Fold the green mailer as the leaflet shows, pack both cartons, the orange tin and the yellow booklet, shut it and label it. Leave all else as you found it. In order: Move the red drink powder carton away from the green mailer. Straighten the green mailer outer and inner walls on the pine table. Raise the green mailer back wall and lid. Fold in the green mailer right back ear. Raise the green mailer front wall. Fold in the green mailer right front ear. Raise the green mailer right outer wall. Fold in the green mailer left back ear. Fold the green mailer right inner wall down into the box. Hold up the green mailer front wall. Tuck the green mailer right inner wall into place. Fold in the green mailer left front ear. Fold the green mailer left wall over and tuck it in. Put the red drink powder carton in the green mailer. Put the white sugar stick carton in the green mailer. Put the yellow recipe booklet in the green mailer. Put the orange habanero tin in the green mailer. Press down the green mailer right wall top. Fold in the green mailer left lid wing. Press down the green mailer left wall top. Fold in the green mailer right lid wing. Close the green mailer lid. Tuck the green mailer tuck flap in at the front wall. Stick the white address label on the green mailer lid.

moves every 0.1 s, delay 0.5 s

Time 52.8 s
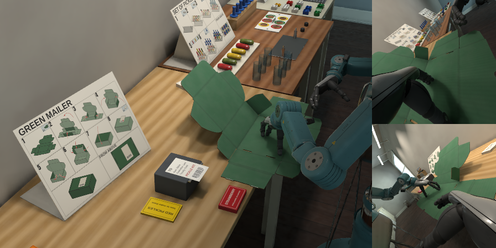C534 R637746655517522404402515487096t515488623i521605624m504607625e719722682 L577761613500600501528501404096t515512623i521394624m504393625e593714518

Rt541531500i502515493m500510498
Rt558562485i504529482m500522495
Rt545584464i505532476m500534486
Rt502586453m500531483
Rm500522484
Ri501504495m500511489 Lm501498500
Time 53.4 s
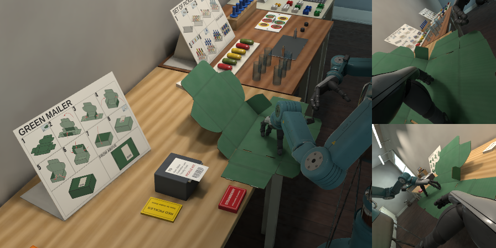C534 R637746655517522404402516486096t517489623i521605624m504607625e719722682 L577761613499600501528501404096t515512623i521394624m504394625e593714518

Rt489509495
R500501499t493504498 L501505499497501499500
R507506484499502501500e510503484 L498498501497505499500
R515512464498504502500t498501500 L495489503498511498500m501498501
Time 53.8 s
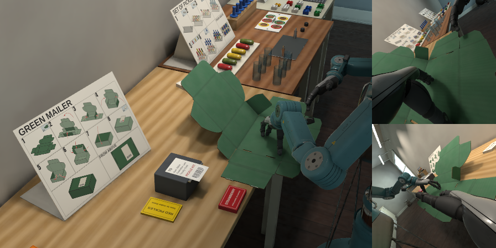C534 R637746655517522404402516486050t579575591i526639601m504642613e719722682 L577761613499600501528501404096t515512623i521394624m504394625e593714518

R520515452497505503500 L491488505499516499500
R521516449497505503500 L488494506500518500500m500501500
R519518449496505503500 L488499507500518500500m499502500
R518519450496505503500t501500500 L488500507500519499500
